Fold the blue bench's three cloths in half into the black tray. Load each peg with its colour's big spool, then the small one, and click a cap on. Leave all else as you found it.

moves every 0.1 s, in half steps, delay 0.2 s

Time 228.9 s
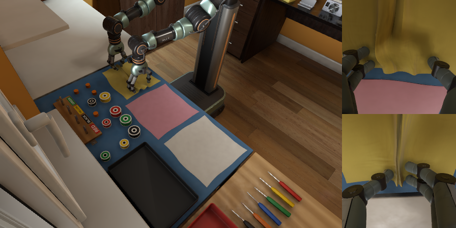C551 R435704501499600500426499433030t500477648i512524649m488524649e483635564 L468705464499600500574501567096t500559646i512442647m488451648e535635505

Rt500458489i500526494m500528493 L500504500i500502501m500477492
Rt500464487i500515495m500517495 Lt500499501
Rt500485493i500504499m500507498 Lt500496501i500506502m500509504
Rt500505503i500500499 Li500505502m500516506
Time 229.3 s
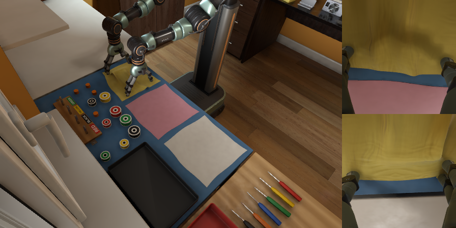C551 R435705501500600500426500433126t500423643i512574645m488574645e483635564 L468706463500600500574500567126t500575645i512425645m488414641e535634504

Rt500514507i500497501m500500501 Lt500494502i500505502m500514507
Rt500513506i500496501m500497501 Lt500488504i500510503m500512505
Ri500495502 Lt500481505i500515504m500515506
Rt500510504i500491504m500492503 Lt500476504i500518504m500520505
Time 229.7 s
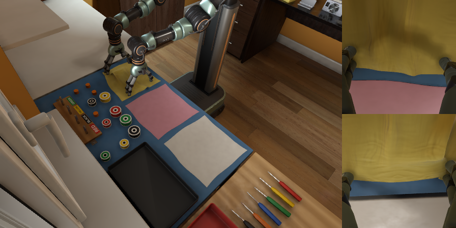C551 R435705501499600500426499433126t500421643i512576644m488577645e483636564 L468705463500600500574500567126t500572645i512428646m488424646e535634504

Rt500515505i500487504m500488504 Lt500480503m500516504
Rt500518506i500485505m500485505 Lt500486502i500510502m500511502
Rt500514504m500489503 Lt500493500i500504500m500505500
Ri500492502 Lt500498499i500500499m500501499
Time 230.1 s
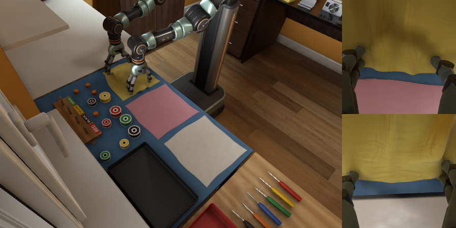C551 R435705501499600500426500433124t500429646i512569647m488571647e483635564 L468704464500600500574500567103t500559648i512441650m488437650e535634504

Rt500506501i500496500m500496501 Lt500501499i500499499m500499499
Rt500503501i500498500m500499501 Lt500501499i500499499m500500499
Rt500501500i500500499m500500499 Lt500501499i500499499m500500499
Rt500501499 Lt500502499
Rt500500499i500501499m500501499 Li500499499
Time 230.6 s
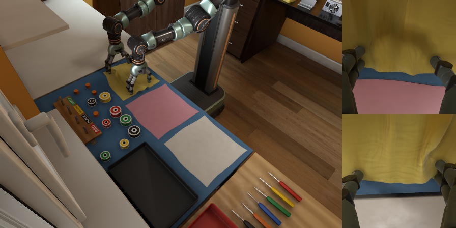C551 R435705501500600500426500433114t500434648i512563648m488566648e483635564 L468705464500600500574500567103t500559647i512441648m488437648e535634504

Lm500500499
hold
hold
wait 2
Lt500502499
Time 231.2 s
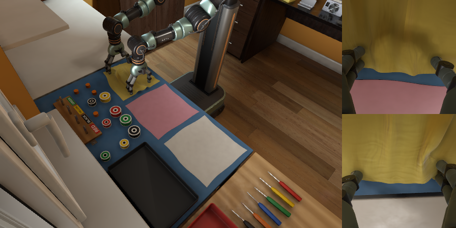C551 R435705501499600500426500433115t500433646i512564647m488566647e483635564 L468705463500600500574500567104t500559646i512440647m488437647e535634504

Rt500500499
hold
hold
hold
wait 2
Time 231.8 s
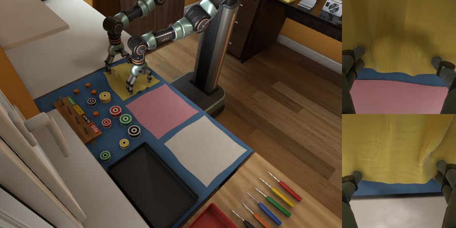C551 R435705501499600500426499433115t500433645i512564647m488566647e483636564 L468705464499600500574500567105t500560646i512440647m488437647e535635505

Rm500500499
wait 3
L504504502500500500500
R500504504498500500500t500498501i500503500m500502501 L504504502500500502500t500505501i500495500m500497500
R500502504494500500500t500494501i500507500m500506501 L504502502500500504500t500512501i500489500m500492500
R502500506492500500500t500493500i500509499m500507500 L506500504500500508500t500513500i500487499m500490500
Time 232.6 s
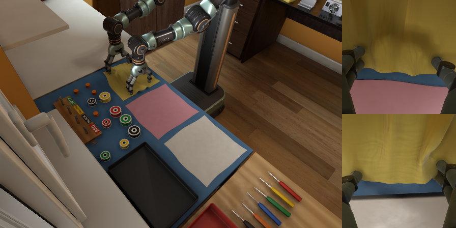C551 R435705501499600500426499433115t500433645i512564647m488566646e483636564 L468705463499600500574501567105t500560646i512440647m488437647e535635505

R503500508490500501500t500493499 L508502504500500508500t500512499
R505500508488500501500t500493498i500503500 L508502504500502508500t500511497
R506500506490500501500t500493498 L508500504499502510500t500510497
R504502504490500499500t500494498 L508500504499500510500t500509496
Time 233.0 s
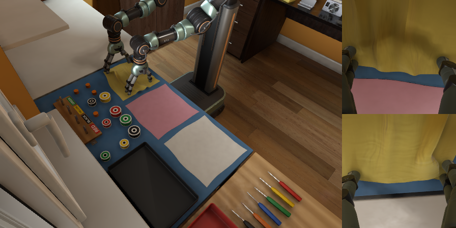C551 R435704501499600493426495433126t500428646i512573646m488573647e485639566 L467704463494600500574504567126t500570647i512427646m488426647e537638506

R504502504490498499500t500495498 L506500504499500510500
R504500506490498499500 L504500502500500508500
R504502506492500500500 L504498502500500508500t500502499
R504502504492500500500 L504498502500500506500t500501500
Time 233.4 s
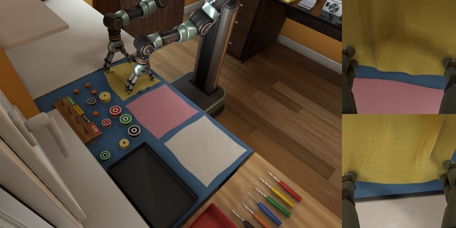C551 R435704501500599486426491433126t500424645i512574647m488573647e486642570 L468704464487599500574509567126t500578644i512426646m488426647e541641508

R504502504492500500500 L506500502502500506500t500500501
R504502504494500500500t500498499 L504502502502500506500t500499501
R506504504494500498500 L506502502502500504500
R506504504 L506502504502500504500t500499500
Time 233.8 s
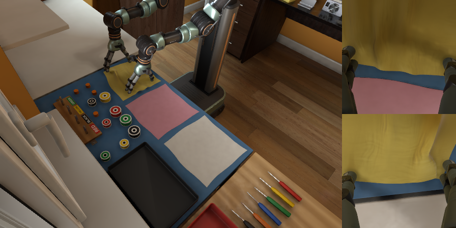C551 R435703501501598481426488434126t500424645i512574647m488573647e487644572 L468703464483599501573512567126t500578645i512426646m488426647e543643509

R506504504496500498500 L506504504502500504500t500499500
R506504506494500498500t500498499 L508504506502502504500t500499500
R508504506494500498500 L510504507502500506500t500499500
R507504508496500498500 L510504507502500506500
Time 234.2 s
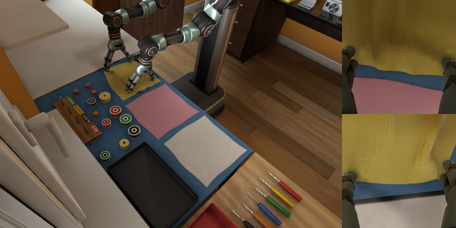C551 R435703502503598479426488434126t500424645i512574647m488573647e487644573 L469703464481598503573512567126t500576645i512426646m488426647e544644509

R509506509496500498500 L512504507502500504500
R509506509496500498500t500497499 L513506509502500504500
R511506511496498498500 L513506509502500504500
R511506511496498498500 L515506511502502502500t500504499
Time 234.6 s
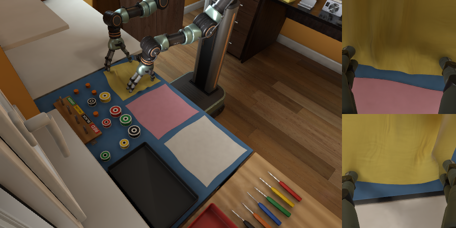C551 R436703502505597476426488434126t500426646i512574647m488573647e487646575 L470703465478597505573513567126t500573646i512426646m488426647e546645509

R513506511496500498500 L517506511502502502500t500506498
R513506513496500498500 L517506511502500504500t500506498
R513506513t500495498 L517506511502500504500t500506498
R511506513496500500500 L517506513502500502500
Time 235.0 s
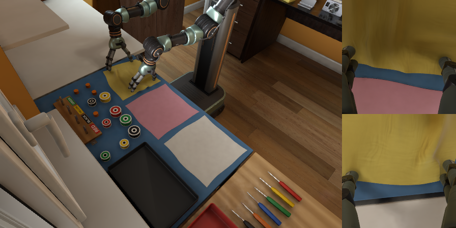C551 R438703504508596474426488434126t500426646i512574647m488573647e488647577 L472703466477597508573512567126t500573646i512426646m488426647e548647510

R513506513496500498500 L519506513502500502500
R513506513t500495498 L519506513502502502500
R513506513498498500500t500495498 L519506513502502502500t500505498
R513504513498498500500 L517504511502500502500
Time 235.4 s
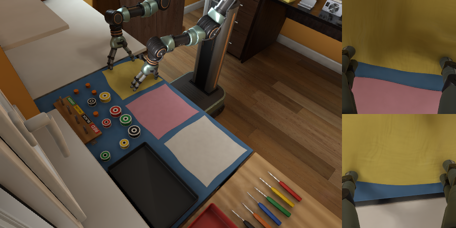C551 R439703505510596472426488434126t500426646i512574647m488573647e489649579 L475703468475596510573512567126t500574646i512426646m488426647e551649512

R511504513498500500500 L515504509502500502500t500505498
R509504509498500500500 L512504507
R506504506 Lt500504498
hold
